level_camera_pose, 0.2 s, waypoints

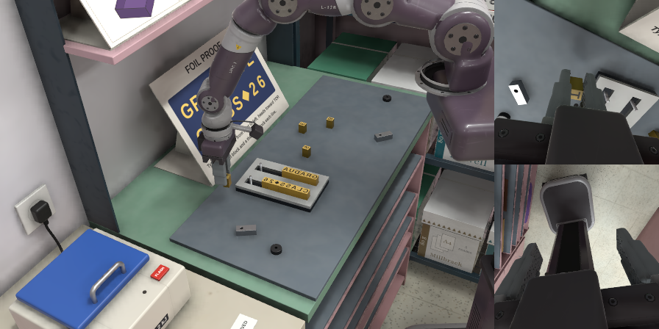R 641 630 1117, 0 100 0, 100 0 -2, 94. L -115 833 1031, -1 100 0, 29 0 96, 17. Base. Camera 1783, -4 61 79, 100 7 0
R660658529500600500600500498094 L471708508499600500529500596017 B500500500

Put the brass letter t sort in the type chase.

L483708515500600500536500593000
